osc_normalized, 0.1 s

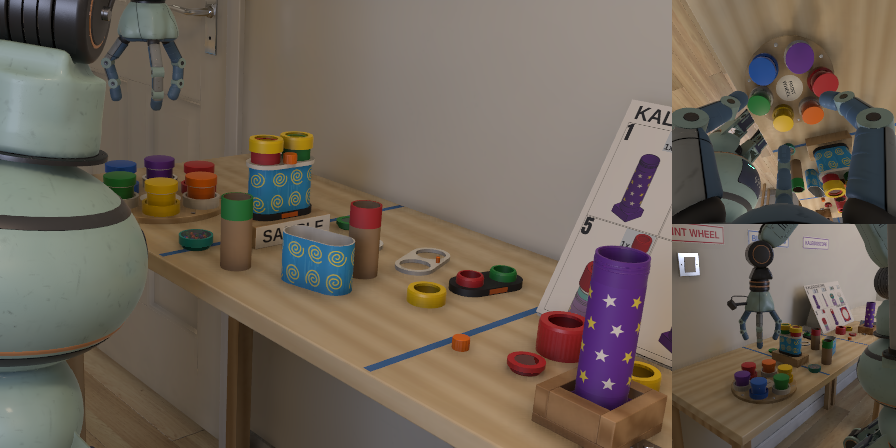R 288 300 179, 0 0 -100, 64 -77 0, 90, tips 0 -53 147, 46 26 146, -46 26 146. Base. Camera -523 -990 451, 66 68 -30, 73 -68 6

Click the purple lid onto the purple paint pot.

done
